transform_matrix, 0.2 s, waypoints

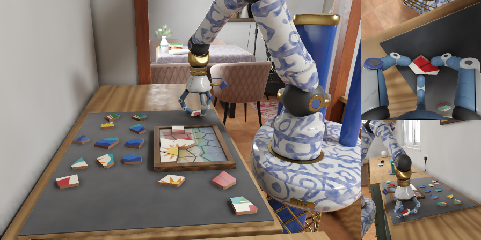R -39 -349 16, -1 1 -100, 93 -37 -1, 46, tips 0 -31 132, 27 16 132, -27 16 133. Base. Camera 941 0 407, -85 -37 -37, -39 92 0
matrix: 0.369 0.930 -0.011 -0.039 0.930 -0.369 0.006 -0.349 0.002 -0.013 -1.000 0.016; gripper: 0.046; thumb: 0.000 -0.031 0.132; index: 0.027 0.016 0.132; middle: -0.027 0.016 0.133
base: 0.000 0.000 0.000

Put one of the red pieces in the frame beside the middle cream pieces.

gripper: 0.037; thumb: 0.000 -0.027 0.132; index: 0.023 0.014 0.132; middle: -0.023 0.013 0.133
